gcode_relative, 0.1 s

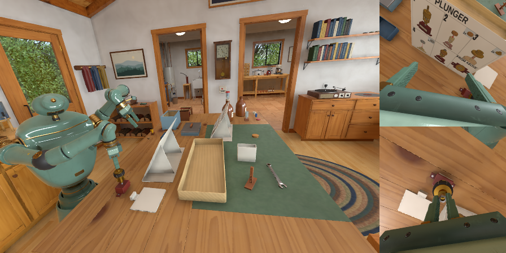R 594 22 163, 0 0 -100, -87 49 0, 16. L 528 263 318, 35 31 -88, 66 -75 0, 110. Base. Camera 1321 -392 630, -48 80 -36, 87 49 -8

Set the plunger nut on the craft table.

T1 G91 G1 X0.2 Y-0.2 Z0.6 A0.0 B0.0 C0.0 S0.0
